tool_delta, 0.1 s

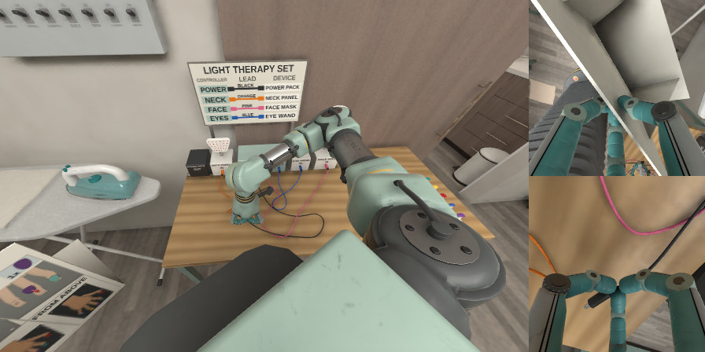R -60 582 309, -3 100 1, 3 1 -100, 5, tips 0 -9 132, 10 6 131, -8 6 132. L -531 316 -61, -3 100 3, -82 -4 57, 0, tips 0 9 145, 5 -4 145, -5 -5 145. Base. Head -35 48. Camera 1482, 0 75 67, 100 0 0

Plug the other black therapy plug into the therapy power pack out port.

R494477494500502524497t500502499i500500500m502497498 L500500499500500500529t500476484i473518475m527518475 B500500500
